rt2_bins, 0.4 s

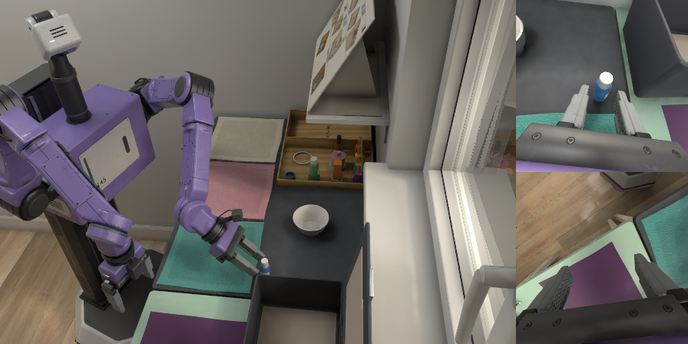R 427 -285 889, 0 0 -100, 0 100 0, 94. L 614 -47 820, 73 14 -67, 18 -98 0, 40. Base. Camera 1075 -710 1829, -41 63 -66, 87 49 -7

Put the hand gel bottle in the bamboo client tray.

0 128 128 128 128 128 128 0 144 131 122 128 128 128 146 128 128 128
